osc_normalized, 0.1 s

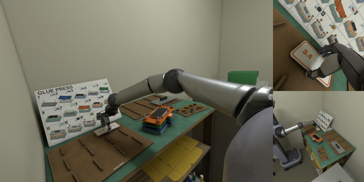R 693 -27 21, 0 9 -100, 100 0 0, 62, tips 13 2 104, 17 77 105, 3 77 105, -11 77 102. Base. Camera 85 196 366, 77 -59 -24, -62 -78 -10

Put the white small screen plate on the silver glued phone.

[0.000, 0.000, 0.000, 0.000, 0.000, 0.000, -0.18, 0.000, 0.030, 0.003, 0.000, -0.009, 0.006, 0.000, -0.007, 0.000, 0.000, 0.000, 0.000, 0.000, 0.000, 0.000]
